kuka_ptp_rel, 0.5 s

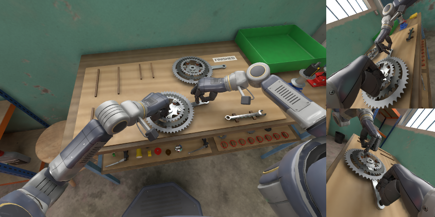R joints 74 67 -93 89 120 -60 -66, 458 -205 30, 5 34 -94, 37 87 33, 0, tips 21 44 81, 19 37 119, 6 44 74, -10 40 66, -23 39 60. L joints 36 33 -79 116 31 -62 12, 402 -66 51, 14 -31 -94, -62 72 -33, 0, tips 21 -44 80, 18 -44 123, 6 -44 74, -10 -40 67, -22 -39 60. Torso joints 508. Base. Camera 101 -10 537, 55 -8 -83, -15 -99 0

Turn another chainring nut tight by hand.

R: PTP_REL {A1 -0.07, A2 0.16, A3 0.07, A4 0.14, A5 0.00, A6 0.04, A7 0.24}
R: SET_index({index_x 0.2, index_y -1.1, index_z 0.5})
L: PTP_REL {A1 1.63, A2 -3.17, A3 -3.33, A4 3.86, A5 -4.30, A6 -2.01, A7 1.68}
L: SET_index({index_x -0.8, index_y -2.5, index_z 0.6})
SET_torso({t1 -1.1})
